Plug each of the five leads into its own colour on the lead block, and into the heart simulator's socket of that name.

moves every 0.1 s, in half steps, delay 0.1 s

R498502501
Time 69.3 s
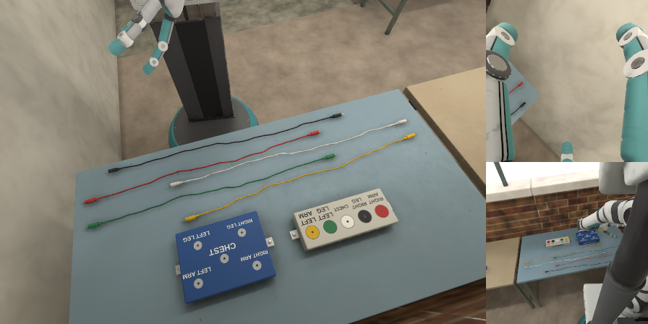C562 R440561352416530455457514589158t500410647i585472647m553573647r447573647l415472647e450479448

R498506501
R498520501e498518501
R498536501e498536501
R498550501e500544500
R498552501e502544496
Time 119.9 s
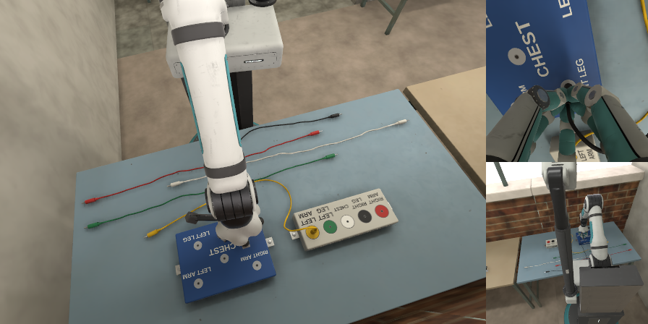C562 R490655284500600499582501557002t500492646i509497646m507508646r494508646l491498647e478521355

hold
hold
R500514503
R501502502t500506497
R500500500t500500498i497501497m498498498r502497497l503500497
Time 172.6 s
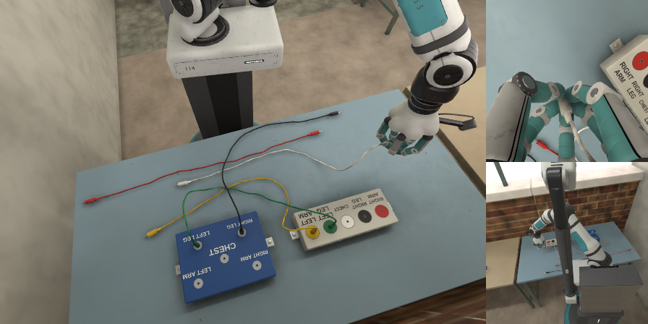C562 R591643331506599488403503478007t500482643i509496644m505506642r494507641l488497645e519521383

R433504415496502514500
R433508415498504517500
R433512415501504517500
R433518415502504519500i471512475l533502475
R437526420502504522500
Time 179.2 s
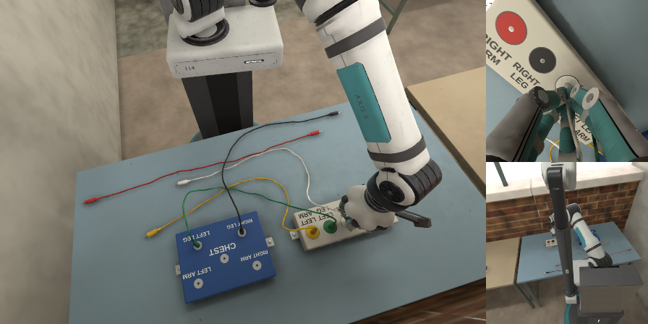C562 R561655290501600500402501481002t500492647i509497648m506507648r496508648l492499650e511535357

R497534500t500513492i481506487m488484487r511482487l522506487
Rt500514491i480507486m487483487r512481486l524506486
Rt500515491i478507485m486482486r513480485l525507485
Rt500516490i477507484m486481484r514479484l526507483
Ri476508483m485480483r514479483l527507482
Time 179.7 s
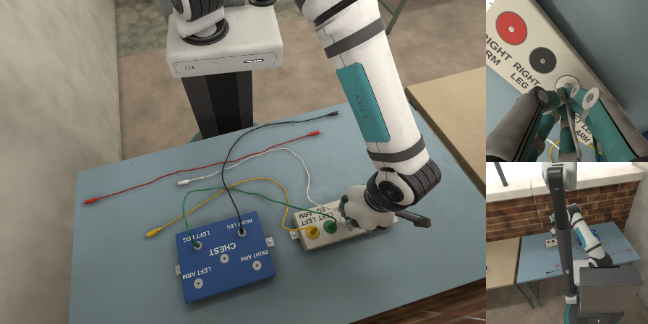C562 R561656290501600500402501481001t500492647i508497648m506507648r496508648l492499650e511536357

R497524500t500517489i475508482m484480482r515478482l528508481
R498508501t500518488i474508481m484479481r515477481l529508480
R498500501t500515490i478507484m486482484r513480484l526507483
R498498501t500502495i492503492m495494492r504493492l509502491
R498492501t500488499i510497498m505508498r493508498l490495497
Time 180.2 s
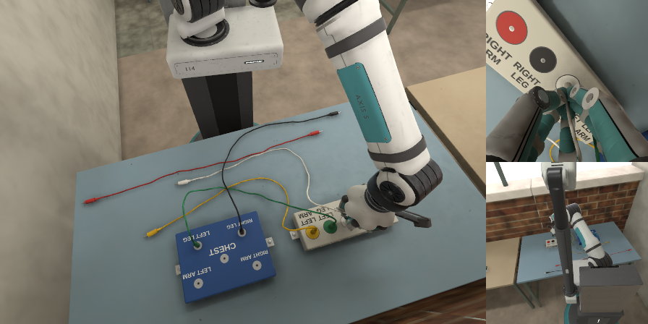C562 R561655290500600501402500482001t500492647i508497648m506507648r496508648l492499650e511535358

R500484500t500484500i516495499m509514500r489513499l483493498
R503470500t500484502i517495500m510515501r488514500l482493498
R504464502t500492501i511497501m506509501r493509501l488496499
R513462500i504499500l496499499
R522466498i501500501r500501501l499500501
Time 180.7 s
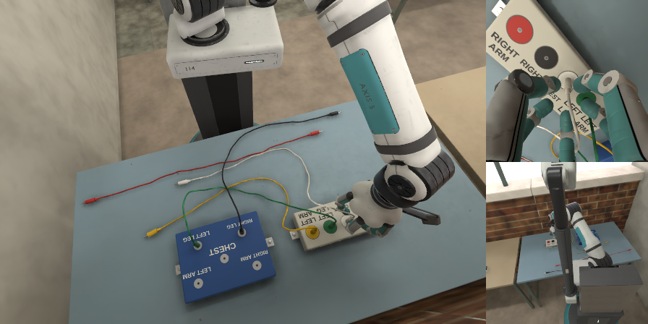C562 R562649290500600500402500481035t500475647i525492646m515521646r485521646l475492646e510533359

R520478500
R508492501
Ri499500500r500499500
hold
hold
R498490514493500495500
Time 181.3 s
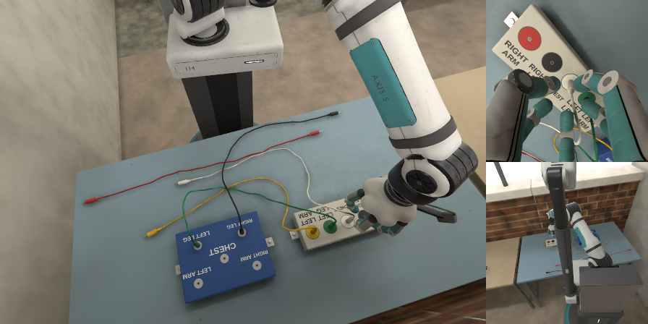C562 R566645290500600500402500481035t500474647i524492647m515521646r485521647l475492647e511532360

R498480530488500491500
R500476558487498490500
R503482582489498489500
R502486600491498489500
R501492608495498491500
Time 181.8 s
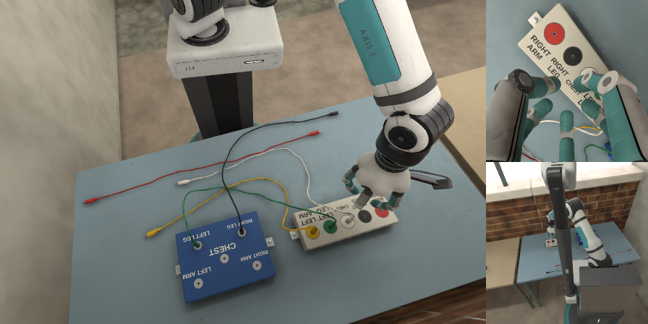C562 R567640303509599490402507480035t500474647i524492647m515521646r485521647l475492647e507521370

R504498612497498492500
R505502610
R504506609502500496500
R504510609505498496500
R504514609507498499500
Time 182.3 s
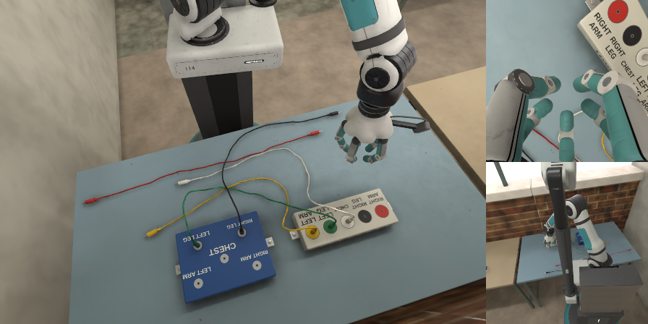C562 R568640333514598489403512479035t500474647i524492647m515521646r485521647l475492647e503509386

R504518609507498502500
R505522606507498502500
R505526606507498502500
R505534603507498502500
R505542600508498504500
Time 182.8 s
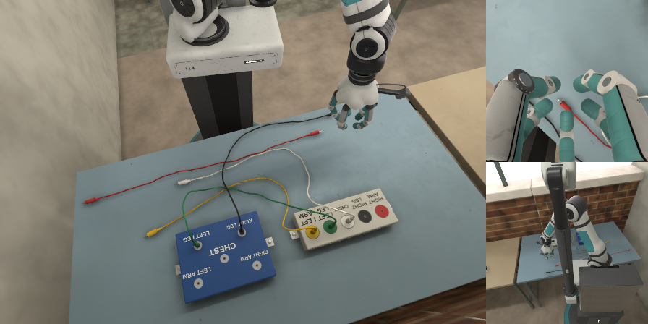C562 R570646362513599494403511478035t500474647i524492647m515521646r485521647l475492647e504506396

R504552596508498507500
R504560589506498508500
R503566569505500506500
R503568546505500506500
R501558524504500505500
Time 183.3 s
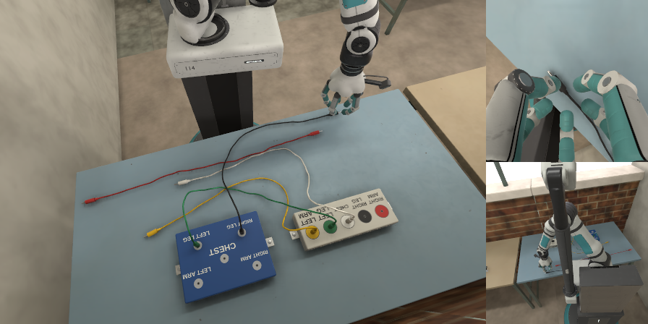C562 R571661384506600499403506477035t500474647i524492647m515521646r485521647l475492647e515511401

R499544511502500503500
R498522504
R498508501
hold
hold
R497510500500498500500
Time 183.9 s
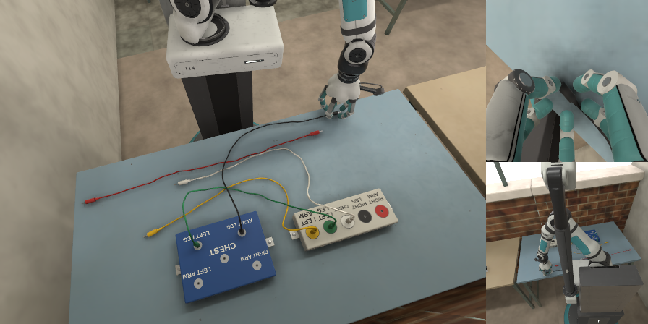C562 R571668387504600501403504477035t500474647i524492647m515521646r485521647l475492647e522516401

R496518498
R497518500
R497512500
R497510500
R497508500
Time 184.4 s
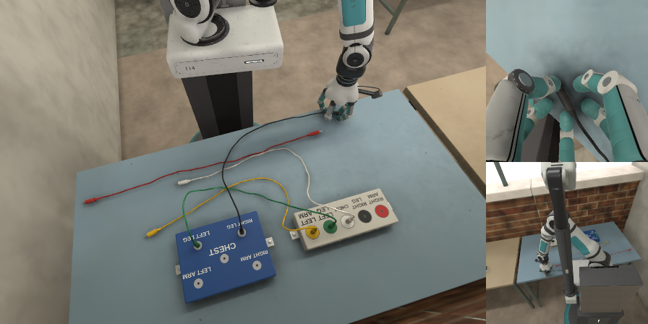C562 R571671387504600501403504476035t500474647i524492647m515521646r485521647l475492647e524518400

R498506501
hold
hold
R500506500502500499500r500501501
Rt500502500i498501500m499499501r501499501l503501500
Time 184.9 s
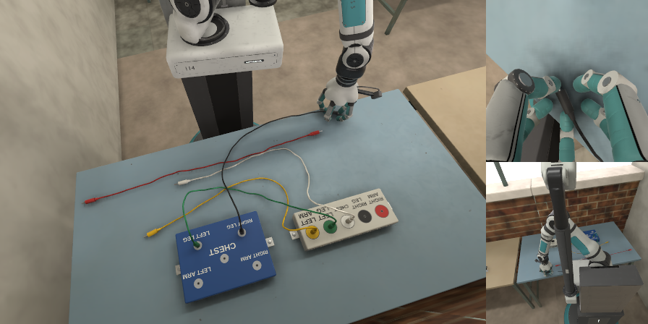C562 R571672387504600501403504476035t500475647i524492647m515521646r485520646l475492647e525519400

Rt500505500i495502500m498497501r502496501l506502500
Rt500501500i495502500m497496500r503496500
Rt500499500i494502500m497496500r503495500l506502500
Ri494502500m497495500r500500499l506502500
Ri494502499m497496500r499501500l506502499
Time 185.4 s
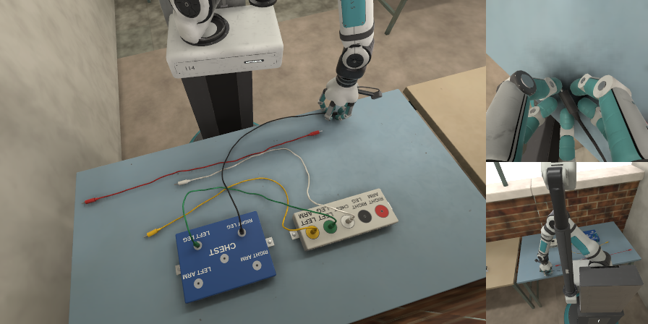C562 R571672387504600501403504476028t500476647i519494647m512517647r488517647l481494647e525519400

Ri494502499m497496500l506502499
Ri494502499m501501500l506502499
Ri495501500l505502500
R498506501500500500500t500501500i499500499m499499500r501499500l501501499
R497504500
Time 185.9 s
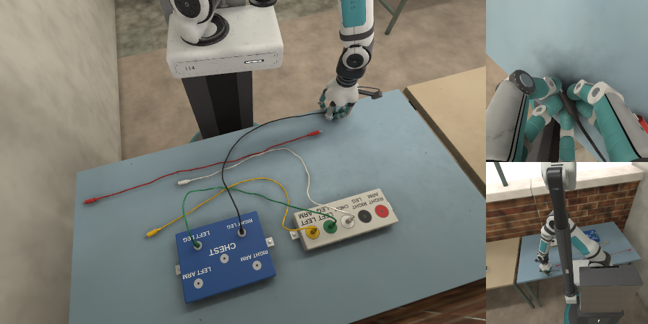C562 R571672387504600501403504476028t500476647i513497647m511516646r487518646l487496647e525519400

R496494501m498497499
R497484500l501500499
R498486501
hold
hold
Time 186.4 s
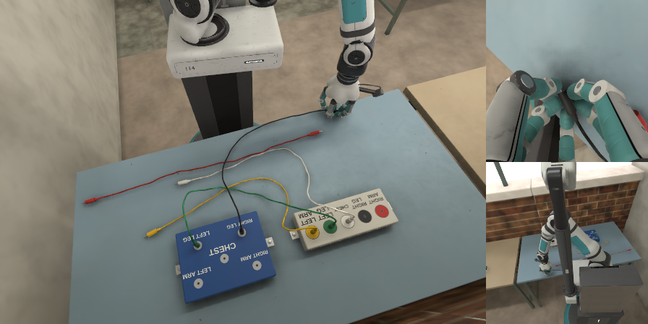C562 R571669387504600501403504476025t500476647i513496646m510514646r487517646l487496647e523517400

hold
R499494498t500506497i491503495m495493496r505493496l509503495
R498486497499500498500t500515492i480506487m488484488r512484488l520506486
R498476497t500521487i471509477m482476478r518476479l530509476
R498468491499500498500t500520487i470509474m482476477r517478480l531509474
R500452474498498497500t500519488i470509475m483478479r515481483l531508475
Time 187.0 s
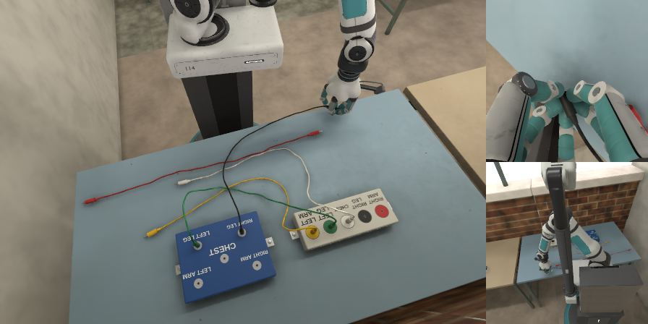C562 R571665386505600501403505476014t500481644i511497645m508509644r491511642l489497645e521515401

R500438454495498497500r515482485
R498436433492496496500i470508476
R499442414490496497500l531507476
R500454403492496499500
R502464399491496502500
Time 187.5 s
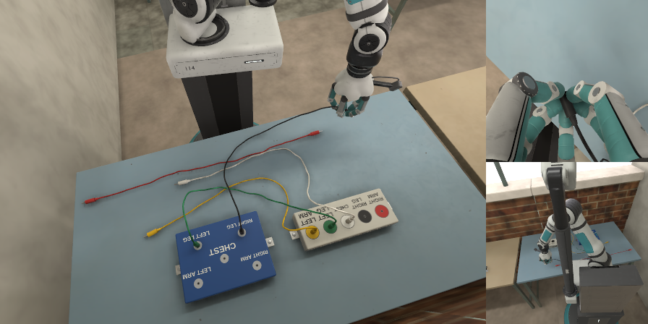C562 R571650369508600495404506473013t500482644i511497645m508509643r491510643l489497645e509508399

R501474398490496503500
R499480396490494503500
R500484393491494505500i470507475r515484485l531506475
R500490393491496507500
R501496392492496509500
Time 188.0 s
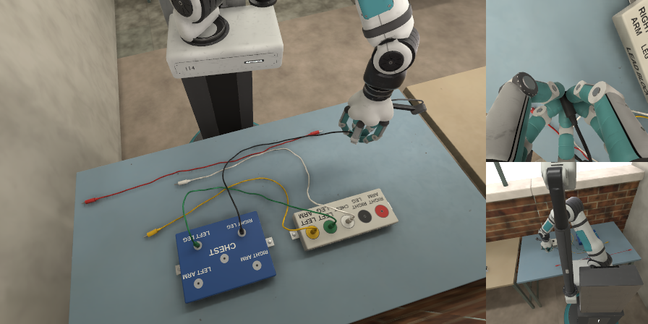C562 R572643341505599488405501468013t500482644i511497645m508509643r491510643l489497645e508510391

R501500392493496511500
R501506395493496513500
R501510395495496517500
R503518394498496520500m483479480l532505475
R502526399502498522500
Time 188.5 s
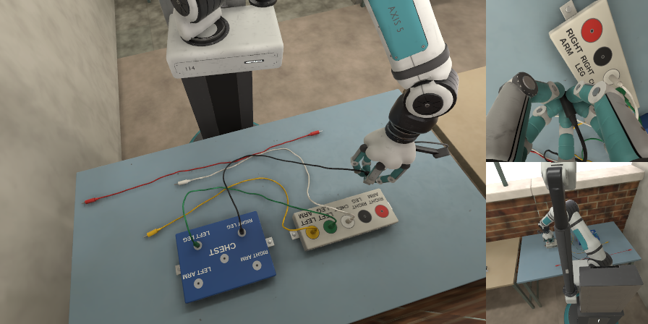C562 R572644312493598483407487465013t500482644i511497645m508509643r491510643l489497645e514520377

R502536415504498525500
R502540432504498525500
R501538459505500519500i469506475r515485486l532504475
R501530482504500512500
R499516496502500506500
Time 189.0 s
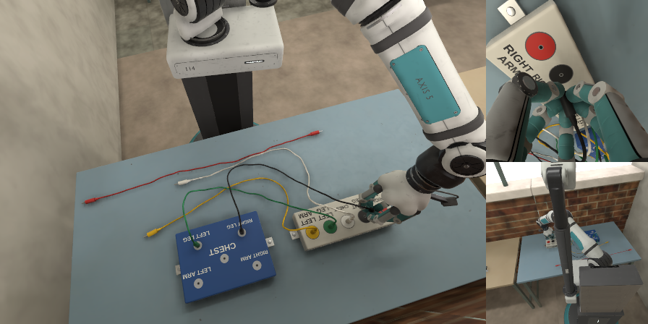C562 R572653293473596488412471463013t500482644i511497645m508509643r491510643l489497645e524543363

R500506500498500501500
hold
hold
Rt500517490i471505478m485481484r513488490l530503478
Rt500511494i478503485m490488491r508495496l523500485
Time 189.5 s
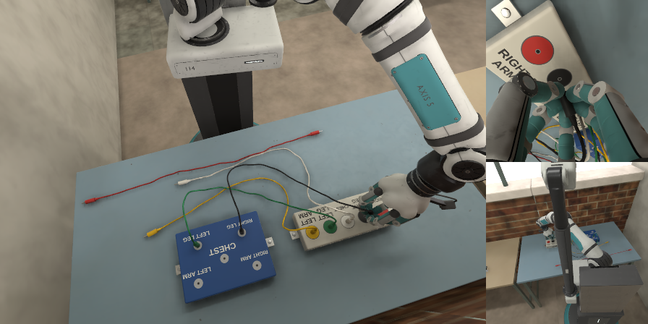C562 R573655293472595488412469463013t500482644i511497645m508509643r491510643l489497645e525547362

Rt500507497i483501490m493493495r505501500l517499490
Rt500504498i487500493m495496497r502503501l514498493
Rt500502499i490499495m497498499r501504501l510498495
Rt500501499i493499496m499500499r499503500l508499496
Rt500501499i495499497m500501500r498502500l506500497
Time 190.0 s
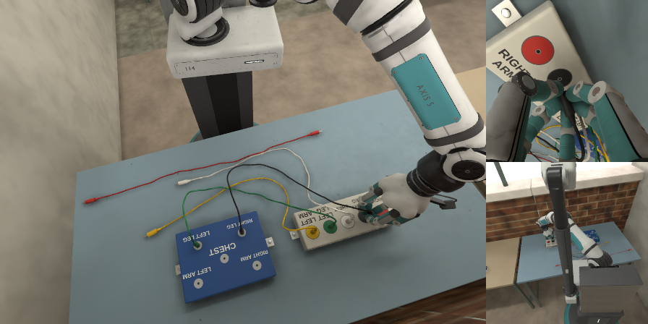C562 R573655293472595488412469463017t500480645i511497645m508510645r491515645l488496646e525547362

Rt501500500i496499499m501501501r498501501l505500498
Ri497499499m501502501r499499500l504500498
Rt500502499i494500497m499499499r501497498l507501496
Rt500509495i484504490m492489492r508488492l517504489
Rt500518490i474507481m485480483r515480484l527508480
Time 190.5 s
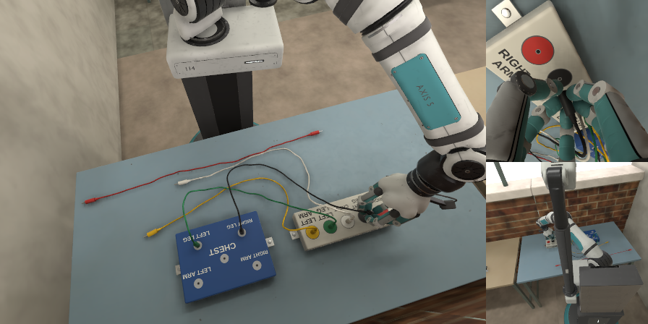C562 R573655293472595488412469463019t500479645i512496646m509511645r489514645l488496646e525547362

Rt500521487i469509474m483477478r516478481l532509474
Rt500517490i469509474m484479480r514482484l532509473
Rt500517489i470509475m484479480r514481483l531510475
hold
hold
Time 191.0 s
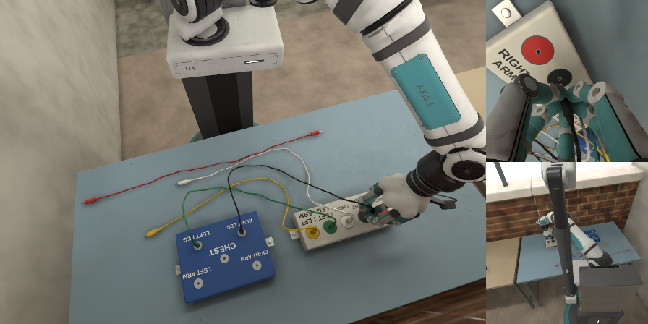C562 R573655293472595488412469463008t500485643i511497645m506508642r493509641l489497645e525547362

hold
hold
R500502503499496508500
R500504503498490514500
R500506503496486518500
R498506504496486518500
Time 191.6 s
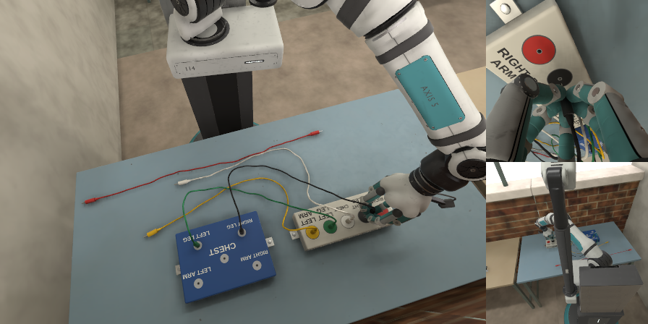C562 R573655293466593486416463459008t500485643i511497645m506508642r493509641l489497645e527549362

R501506504498488520500
R500506503498490520500
R500510503499492511500
R498514501
R497514500
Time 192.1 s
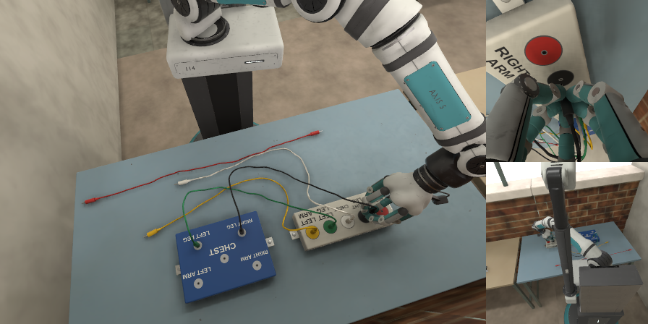C562 R573657293455587480427451452008t500485643i511497645m506508642r493509641l489497645e532556363

R498516501
R498514501
R498512501
R497510502
hold
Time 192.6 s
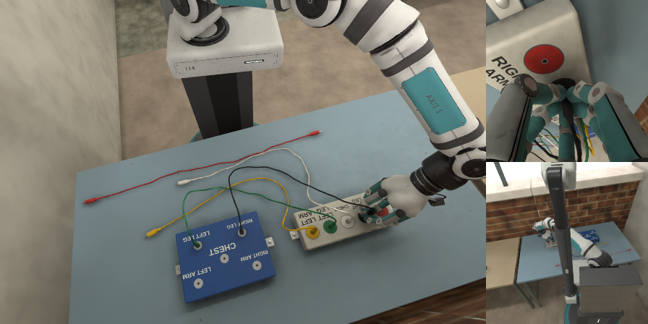C562 R573660293455587480427451452008t500485643i511498645m506508642r493509641l489497645e532558363

R497506502
hold
Rt500516490i471509476r514482484
Rt500511494i479506484m490485488r510488490l522506484
Rt500501500i497500496m499499499r501499500l504500496
Rt500493503i510496501m507509503r495508504l491496501
Rt500492504i512495502m508511504r493510505l489495502
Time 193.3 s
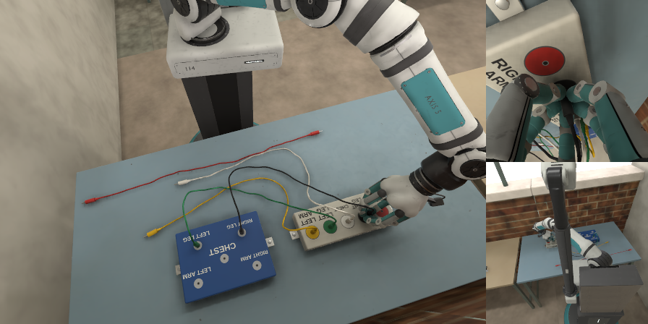C562 R573660293455587480427451452011t500484644i512497644m507509643r492510643l488497645e532558363

Rt500492504i512495503m508511504r493510505l488495503
R498500501500500497500t500491504i506498502m504505502r497505502l494498501
R497494500506500482500t500490503i501499500m501501500r499501500l499500500
R496486501514500466500t500490504i499500500
R493480501518500458500t500491503r500499500
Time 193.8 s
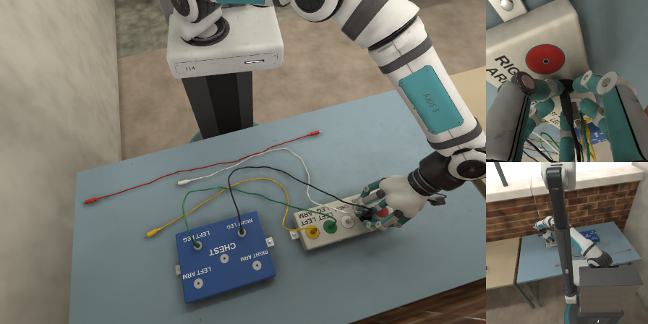C562 R573660293462591483423459451031t500477646i523492647m514519647r486519647l477492647e531555363

R494478499519500457500t500501500i498501500m499499500r501499500l501501500
R494478499519500457500t500504499i499500500l501500500
R494480499517500461500t500512495i490503495m494492495r506492495l510503495
R496486498511500476500t500504499i499501500m499499500r501499500l501500500
Rt500504500i497501501m499498501r502498501l502501501
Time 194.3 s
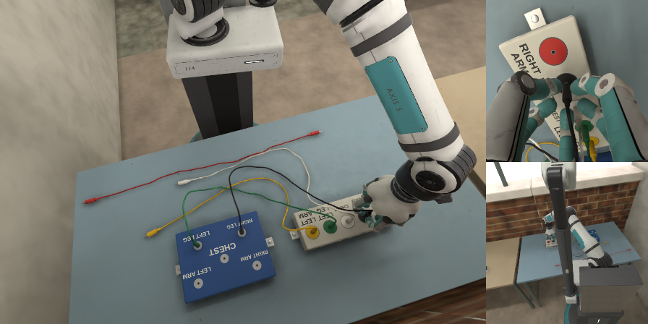C562 R573655294498600499415498447022t500480645i518494645m511515644r489515645l483494644e518539360

Rt500502501m500500502l500500502
Rt500504501i497501501m498498501r502497501l503501501
Rt500505500i495502500m497496500r503496500l504501500
Rt500505500i495502500r503496500l505502500
Rt500505500i494502500m497496500r504495500l505502500
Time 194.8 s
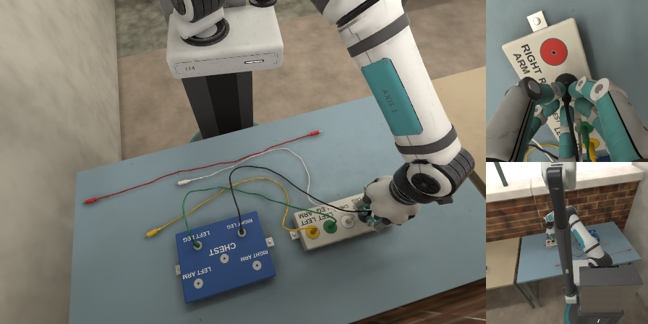C562 R573654293499600500415500447016t500484647i515495647m510513647r491513647l484495647e517539359

Rt500505500i494502500m497496500r503495500l505502500
Rt500505500i494502500m497496500r504495500l505502500
Rt500506500i492502501m497495500r501499499l506502500
Rt500506499i494501500m496495499l507502500
Rt500502499i498501497m495493501l508502501
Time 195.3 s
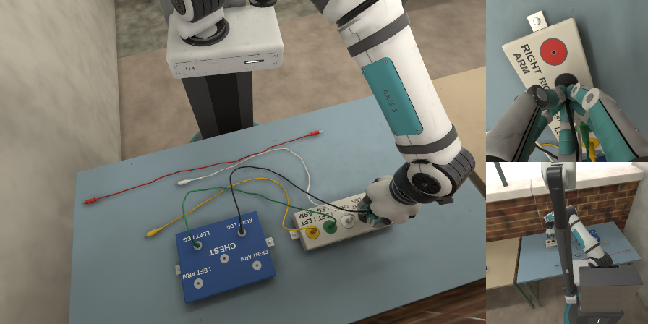C562 R573654293500600500415500447006t500490648i510497650m507510648r493510648l489497648e517539359

Rt500506497i491503495m493490498r505493496l509502495
Rt500508495i486504494m493490492r507490494l512503491
R497512502t500509496i486504495l512504490
R498516504t500509495i485505493m493490490r507491494l514504491
R498522504t500510495i484505492m492489491r508490493l514505491
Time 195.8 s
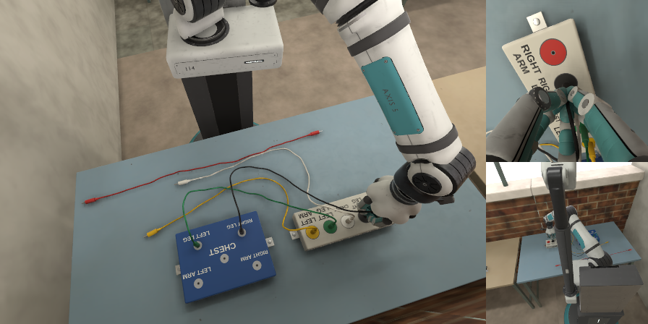C562 R573654293500600500415500447002t500493647i508498650m506508649r494508647l491497648e517539359

R495528504t500510494i483505490m491487490r508488492l516505490
R495534504t500511493i481505489m491486489r509487491l517505489
R495536504t500512493i480506488m490485488r510486490l518505488
R495532504i479506487m490484488l519506487
Rt500513492i478506486m489483487r511484488l520507486
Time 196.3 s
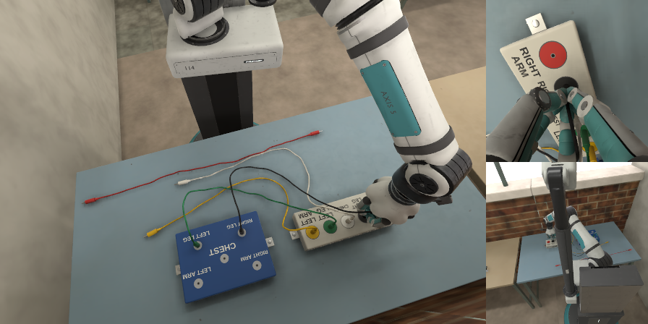C562 R574656293500600499415500447002t500493647i507499650m505508647r494508647l491497648e517540359

Rt500514492i477507486r512484488l521507486
Rt500515491i476507485m488482486r513483487l522507485
R494528502t500515490i475507483m487481484r513482485l523508483
R497516502t500516490i473508482m487480484r514481485l524508483
R498502501m487480483l524508482
R498498501t500508494i483505488m492487489r509488490l515505488
R498496501t500493498i502498495m502501496r499501497l498499496
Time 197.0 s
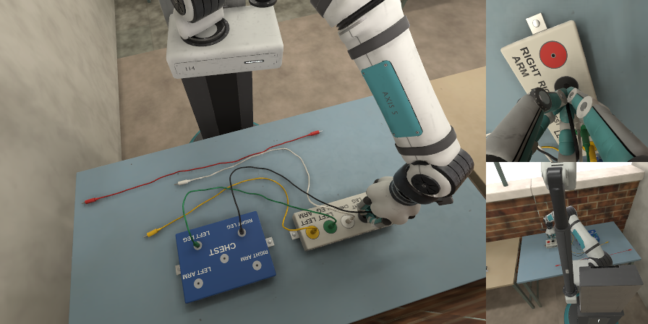C562 R574655293500600500415500447001t500493647i507499650m505508647r494508647l491497648e517540359

R498488501t500486499i516494498m510511499r492511500l486495499
R498478501t500482501i521492499m511513500r491513501l483495500
R502466503t500487502i515495499m509512502r491512502
R508462504i507498499m504506501r496506501l493498501
R518462506r499502500
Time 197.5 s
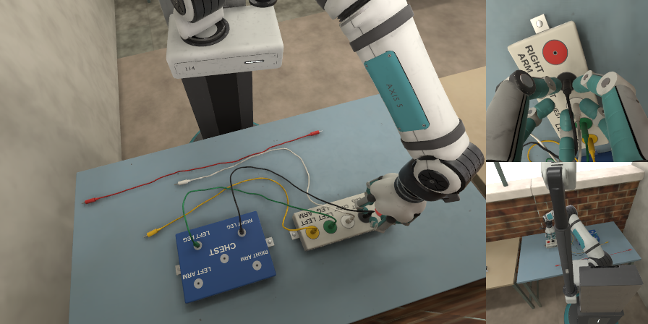C562 R574650293499600500415500447034t500475647i524492647m515520646r485520647l476492646e517538360

R522470508m500500501
R515484506m500499500
hold
Rl501500500
hold
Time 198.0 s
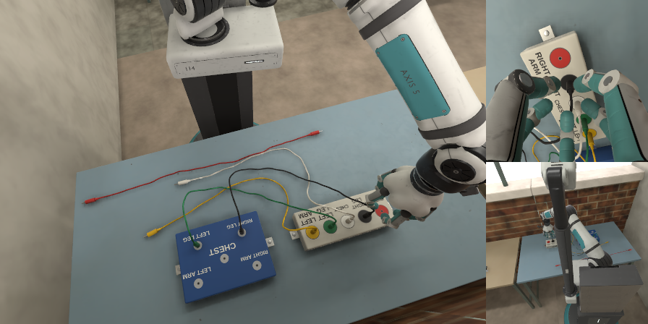C562 R578644294499600500415500447035t500475647i525492646m515521647r485521646l475492647e517536362

hold
hold
hold
R488480504492496493500
R475458507484488487500
R450444514480472485500
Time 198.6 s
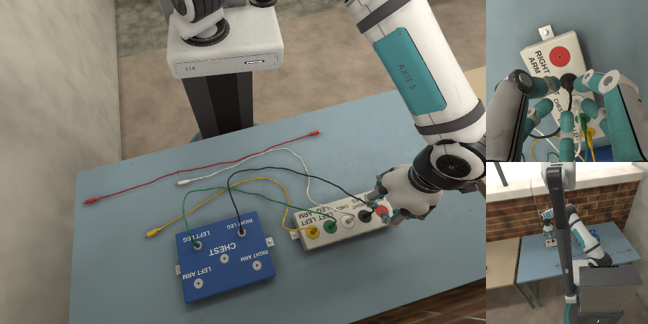C562 R577642295503600497416500445035t500475647i525492646m515520647r485521646l476492647e516534363

R429450520477460487500
R412458524475450494500
R401468527477444500500
R396478526479442506500
R396484526480440510500
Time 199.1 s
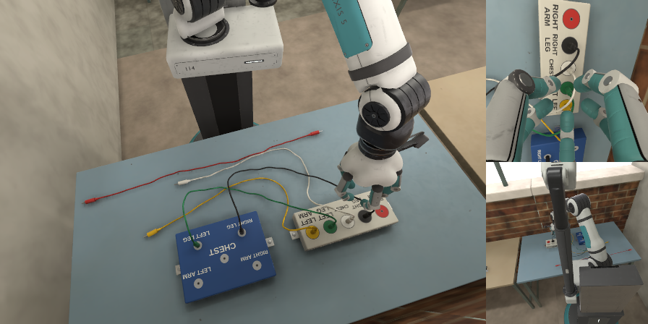C562 R556630300515597480446491416035t500475647i525492646m515520647r485521646l476492647e499512376

R399490526481440515500
R399492526485440517500
R397496525489442521500
R397500525490442523500
R397504525493440523500
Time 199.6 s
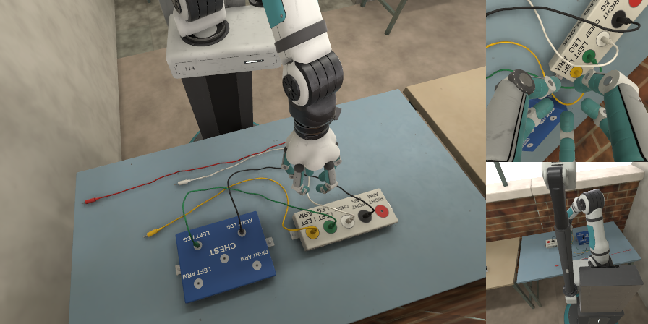C562 R529628306514596474501474403035t500475647i525492646m515520647r485521646l476492647e484502388

R397506525493440523500
R399510524496442524500
R400514525497442525500
R399516524500440526500
R399518524501440524500
